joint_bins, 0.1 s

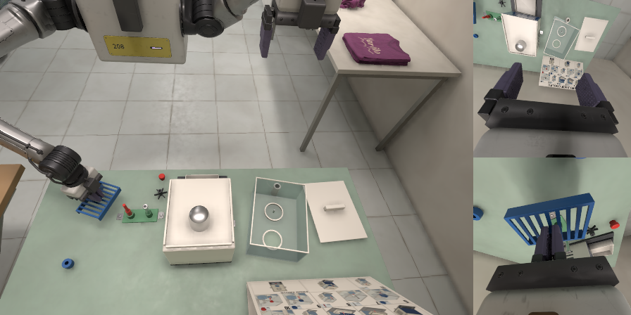R joints 89 32 -121 101 82 -47 1, 506 -129 118, 8 19 -98, -94 34 -1, 5. L joints 153 47 -134 82 127 -104 24, 477 391 637, 0 0 -100, 0 100 0, 94. Torso joints 322. Base. Camera 894 244 877, -58 10 -81, 6 99 8

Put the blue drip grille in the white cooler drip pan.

128 123 130 140 115 121 165 1 128 128 128 128 128 128 128 255 128 128 128 128
